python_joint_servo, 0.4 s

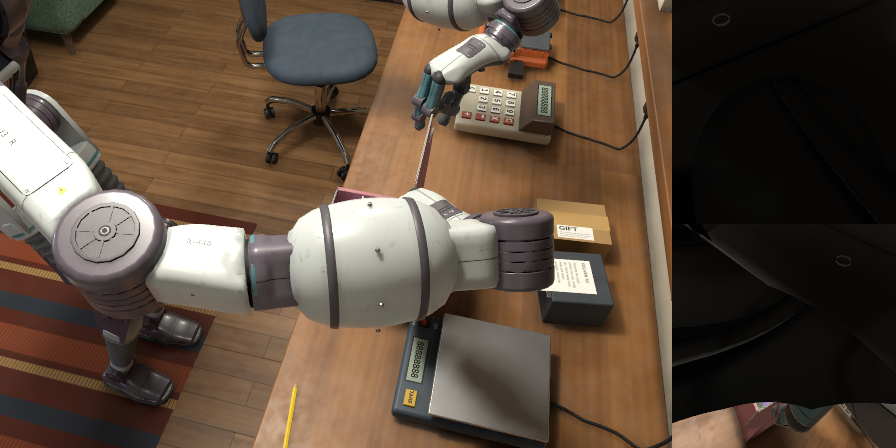R joints 102 31 -77 55 129 -108 -103, 766 -178 1023, -20 19 -96, -67 68 28, 22, tips 21 29 153, 23 87 155, 8 55 93. L joints 91 31 -57 65 118 -106 -89, 746 143 1025, -17 -21 -96, 60 75 -27, 22, tips 21 -28 153, 23 -87 155, 9 -54 93. Torso joints 477. Base. Camera 835 -764 1743, -19 63 -75, 96 29 0
right.servo_j([1.783, 0.537, -1.340, 0.963, 2.251, -1.878, -1.789])
right.gripper.move(0.022)
right.move_thumb(0.021, 0.029, 0.153)
right.move_index(0.023, 0.087, 0.155)
right.move_middle(0.008, 0.055, 0.093)
left.servo_j([1.597, 0.536, -0.992, 1.138, 2.055, -1.848, -1.548])
left.gripper.move(0.022)
left.move_thumb(0.021, -0.028, 0.153)
left.move_index(0.023, -0.087, 0.155)
left.move_middle(0.009, -0.054, 0.093)
torso.move(0.477)
base.move(0.000, 0.000, 0.000)

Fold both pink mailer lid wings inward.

right.servo_j([1.786, 0.535, -1.363, 0.958, 2.252, -1.866, -1.802])
left.servo_j([1.588, 0.535, -0.992, 1.135, 2.047, -1.844, -1.558])
left.move_thumb(0.021, -0.029, 0.153)
torso.move(0.476)
